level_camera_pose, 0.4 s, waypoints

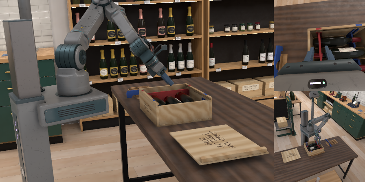R 135 356 1539, 60 79 15, 24 0 -97, 37. Base. Camera 1306, -1 25 97, 100 5 0
R534589635560579515524500403037 B500500500

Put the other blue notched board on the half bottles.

R531581644561578517527501404038
